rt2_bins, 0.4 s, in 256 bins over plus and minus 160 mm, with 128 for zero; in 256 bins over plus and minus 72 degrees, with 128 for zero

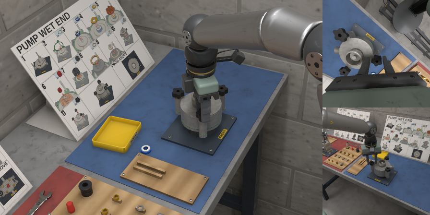R 472 -189 979, 0 0 -100, -68 73 0, 37. Camera 71 607 1714, 43 -65 -62, -87 -49 -8

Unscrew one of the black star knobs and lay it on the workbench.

0 128 128 128 128 128 127 254
